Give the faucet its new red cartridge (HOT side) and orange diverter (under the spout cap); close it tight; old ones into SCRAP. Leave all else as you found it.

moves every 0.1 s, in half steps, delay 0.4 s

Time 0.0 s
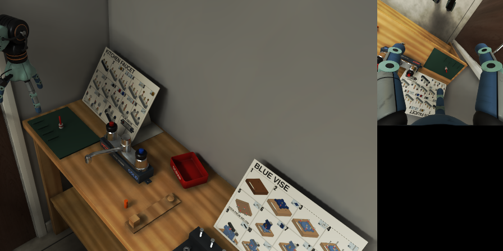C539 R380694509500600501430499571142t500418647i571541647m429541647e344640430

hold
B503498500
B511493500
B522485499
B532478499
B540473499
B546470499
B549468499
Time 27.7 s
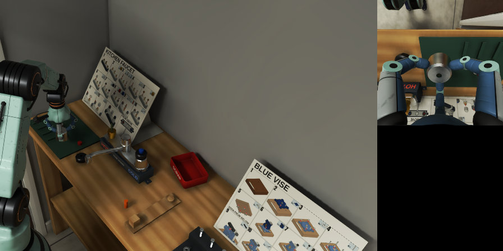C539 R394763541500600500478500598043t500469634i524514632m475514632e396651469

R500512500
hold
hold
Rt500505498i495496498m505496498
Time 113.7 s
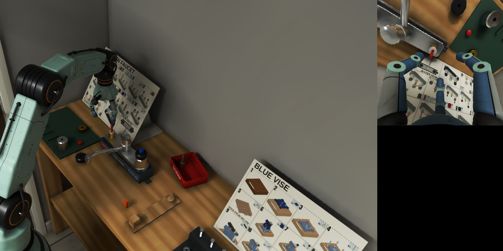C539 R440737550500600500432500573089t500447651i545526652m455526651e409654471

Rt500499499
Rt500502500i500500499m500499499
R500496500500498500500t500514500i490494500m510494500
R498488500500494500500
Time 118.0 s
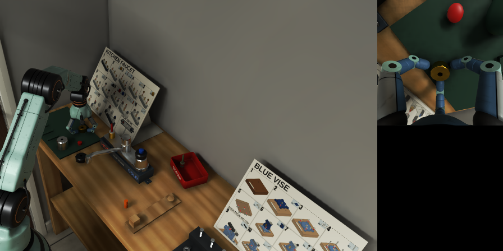C539 R409779568500600500403500523045t500469633i526515633m474515633e402671494

Ri500500499m500500499
Rt500500499i496498498m504498498
Rt500504497i491495494m509495494
Rt500508495i486492491m514492491
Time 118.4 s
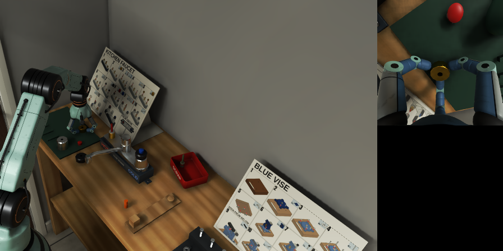C539 R409779568500600500403500523034t500473632i521512633m479512633e402671494

Rt500509495i486492491m514492491
R500498500500494500500i487493492m513493492
R500496500500488500500
R500484500500480500500
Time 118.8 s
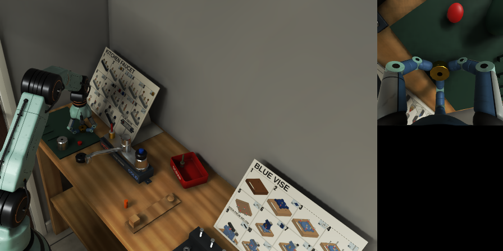C539 R409779568500600500403500523031t500475632i520511632m481511633e402671494

R502468498500470500500
R506446496500464500500
R510426493500464500500
R521412487500466500500
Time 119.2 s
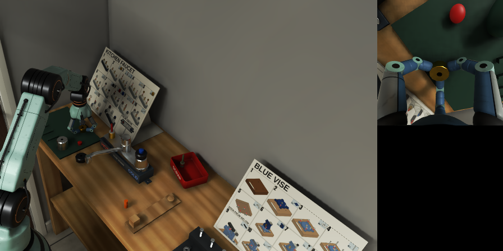C539 R409778568500600500402500519030t500476632i520510632m481510632e402671494

R535404480500466500500
R550406471498464500500
R564418464498464500500
R576432458498464500500
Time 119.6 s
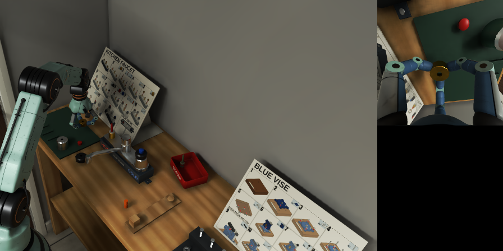C539 R410765567500600500400500491030t500476632i520510632m481511632e402665487

R583448451500464500500
R581470451500464500500
R577486453498464500500
R562502462498464500500
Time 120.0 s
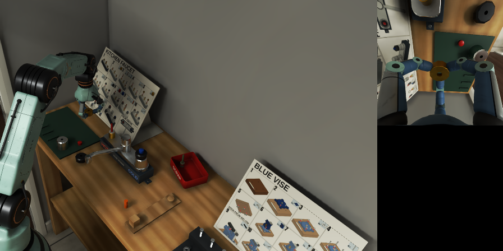C539 R420747562500600500405500468030t500476632i520510632m481511632e404659480

R548516471500464500500
R531522482500470498500
R516520491500476498500
R504514498500486500500i486494492
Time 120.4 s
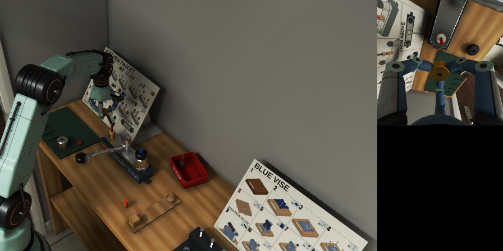C539 R438740551500600500418500443030t500476632i520510632m481511632e409655472

hold
R500502500
hold
hold
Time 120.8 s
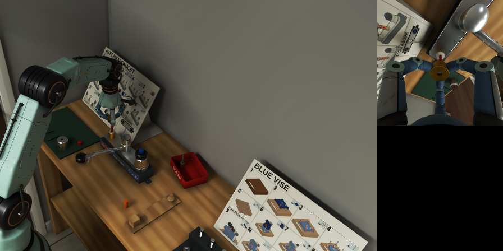C539 R446744547500600500433500426030t500476632i520510632m481511632e412655471

R500504500
R500510498
R500520498
R500528500
R500538500
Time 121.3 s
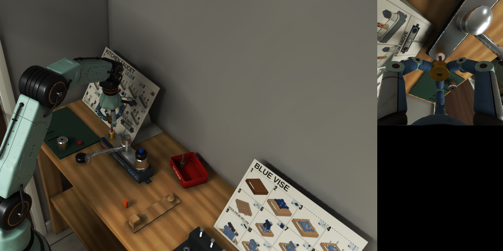C539 R446745547500600500435500424030t500476632i520511632m481511632e412655471

R500544500
R500542500
R498534500
R500526500
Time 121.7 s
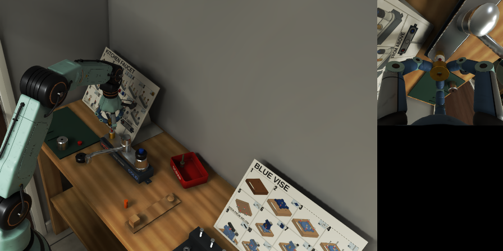C539 R446749546500600500435500424030t500476632i520511632m481511632e412656472

R500516500
R500510500
hold
R502500500500498500500
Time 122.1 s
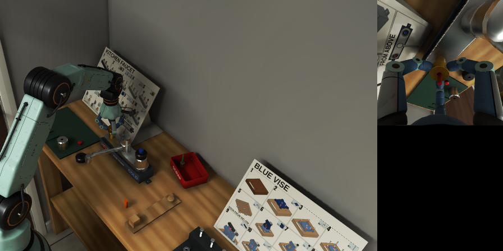C539 R445758546500600500434500424030t500476632i520511632m481511632e414658475

hold
hold
R502500500500530500500
R500502500500574500500
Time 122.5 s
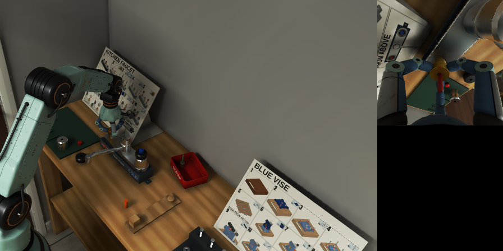C539 R445760547500600500434500424030t500476631i520511632m481511632e414659475

R500502500500600500500
R502502500500608500500
R502502500500608500500
R502500500498608500500
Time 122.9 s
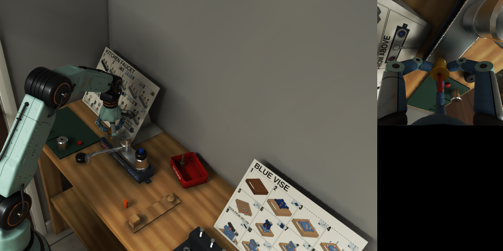C539 R445760547500600500429500430030t500476631i520511632m481511632e414659475

R502500500498608500500
R502502500500610500500
R502502500500608500500i486494493m512491492
R502500500500608500500
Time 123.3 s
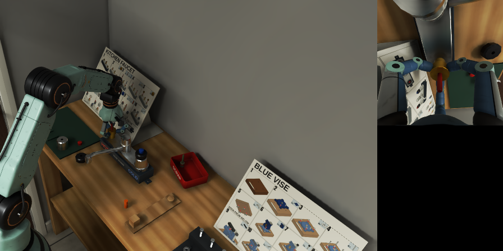C539 R445760547500600501400500501030t500476631i520511632m481511632e414659475

R502500500500610500500
R502502500500608498500
R502502500500608498500
R500502500500610500500
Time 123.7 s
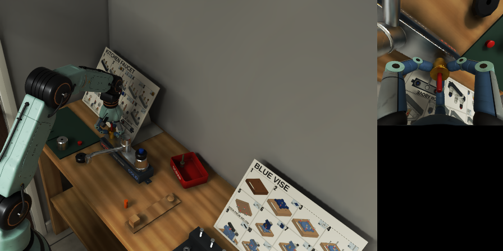C539 R445760547500600500432500574030t500476631i520511632m481511632e414659476

R500502500500610500500
R502502500500608500500
R500502500500608500500
R500502500500610498500
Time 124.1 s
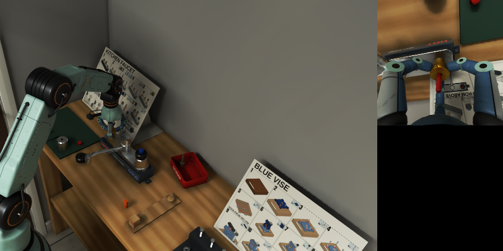C539 R446760547500600500508500600030t500476631i520511632m481511632e414659476

R500502500500608498500
R500502500502608500500
R500502500502608500500
R500502500500608498500
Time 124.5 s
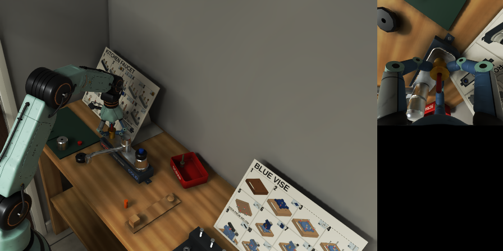C539 R446760547500600500579500561030t500476631i519511632m481510632e414659476

R500502500500608500500
R500502500500610500500
R500502500500608500500
R500502500500606500500
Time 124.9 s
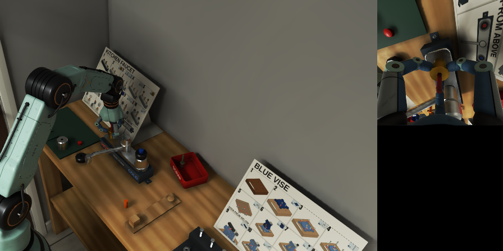C539 R446760547500600501599500484030t500476631i519511632m481510632e414659475

R500502502500608500500
R500502502500608498500
R500502502500582498500
R500502502500536500500
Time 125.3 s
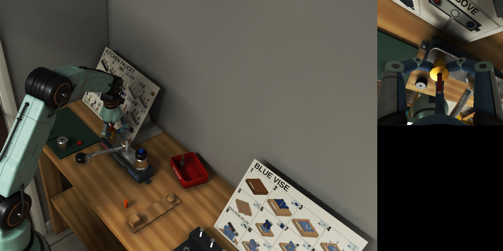C539 R446760546500600500555500417030t500476631i519511632m481510632e414659475

hold
hold
Rt500506497i490496495m510494495
Rt500502499i497499499m503498499
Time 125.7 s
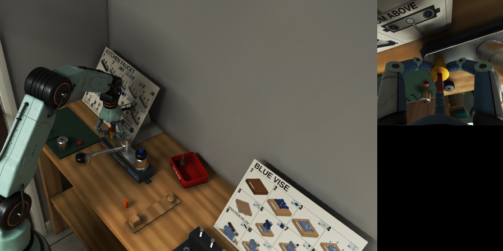C539 R445760546501600500485501401030t500476631i519511632m481510632e414659475

Rt500499500i501501500m499500500
Rt500496500i503502500m497502500
R502502500t500495500i504502500m496502500
hold
R500500500t500499500
Ri502501500m498501500
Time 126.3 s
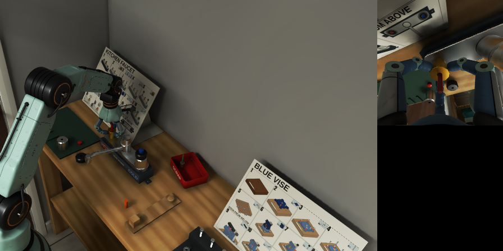C539 R445760546500600500481501402032t500475631i520512633m480511633e414659475

R500500500500490500500t500500501m499501500
R500500500500450500500t500500501m499501500
R500500500498410500500
R500500500498392500500
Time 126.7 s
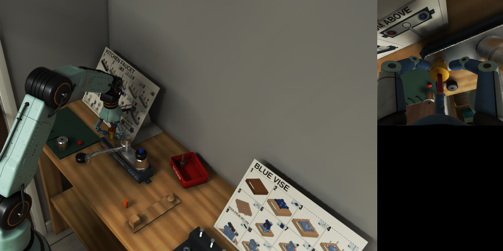C539 R446761546500600500481500402040t500471631i524514633m476513633e414659475

R500500500500390502500
R500500500500390502500
R500500500500390500500
R500500500500390500500
